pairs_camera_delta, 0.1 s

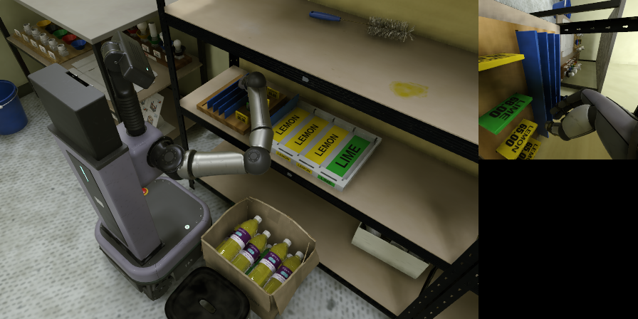R 51 -279 1374, 42 14 90, -77 -46 44, 13, tips 13 26 104, 18 52 106, 4 53 105, -11 53 102. Base. Camera 1521, 0 -67 -74

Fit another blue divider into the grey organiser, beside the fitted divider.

position x=-57 y=-30 z=+30 rotation rx=-0.4 ry=-0.1 rz=+0.6 thumb thumb_x=+0 thumb_y=+0 thumb_z=+0 index index_x=+0 index_y=+0 index_z=+0 middle middle_x=+0 middle_y=+1 middle_z=+0 ring ring_x=+0 ring_y=+0 ring_z=+0 | base forward=+0 left=+0 turn_left=+0.0
